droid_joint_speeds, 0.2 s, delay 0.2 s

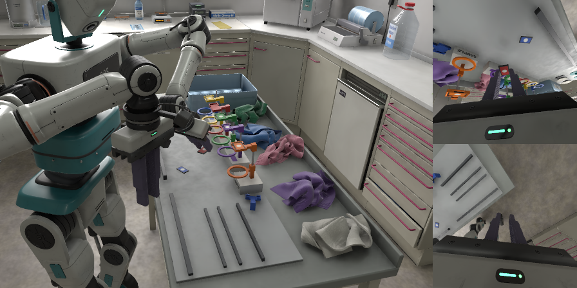R joints 115 66 -93 108 -74 106 62, 399 -332 253, 0 0 -100, -31 -95 0, 24. L joints 109 1 -117 102 -85 100 -13, 409 118 126, 21 61 -77, -95 31 -2, 26. Torso joints 402. Base. Camera 662 -929 738, -17 85 -49, 98 22 3

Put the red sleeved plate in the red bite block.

[0.00, 0.00, 0.00, -0.01, 0.00, 0.00, 0.00, 0.81, 0.29, 0.68, -0.15, 0.10, 0.29, 0.24, 0.20, 0.82, 0.000, 0.000, 0.000, 0.00]
